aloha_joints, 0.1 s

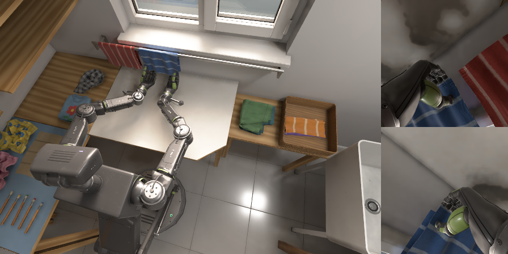R joints 75 9 -102 54 -14 -48 -68, 769 -70 910, 86 1 50, 50 1 -86, 40, tips 15 19 124, 21 73 125, 4 74 125, -12 73 122, -28 73 109. L joints 77 18 -102 63 -12 -47 -70, 765 122 920, 87 -1 49, -49 0 87, 41, tips 15 -19 125, 21 -75 126, 4 -74 125, -12 -74 122, -28 -78 110. Torso joints 332. Base. Camera 56 -425 1887, 36 16 -92, 26 -96 -7
[1.348, 0.307, -1.783, 1.099, -0.214, -0.826, -1.226, 0.42, 0.015, -0.019, 0.125, 0.021, -0.075, 0.126, 0.004, -0.074, 0.125, -0.012, -0.074, 0.122, -0.028, -0.078, 0.110, 1.313, 0.152, -1.780, 0.946, -0.239, -0.829, -1.196, 0.41, 0.015, 0.019, 0.124, 0.021, 0.073, 0.125, 0.004, 0.074, 0.125, -0.012, 0.073, 0.122, -0.028, 0.073, 0.109, 0.332, 0.000, 0.000, 0.000]

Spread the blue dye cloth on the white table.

[1.348, 0.307, -1.783, 1.099, -0.214, -0.826, -1.226, 0.34, 0.015, -0.023, 0.125, 0.021, -0.069, 0.126, 0.004, -0.069, 0.125, -0.012, -0.069, 0.122, -0.028, -0.074, 0.110, 1.313, 0.152, -1.780, 0.946, -0.239, -0.829, -1.196, 0.33, 0.015, 0.022, 0.124, 0.021, 0.068, 0.125, 0.004, 0.069, 0.125, -0.012, 0.067, 0.122, -0.028, 0.069, 0.109, 0.332, 0.000, 0.000, 0.000]
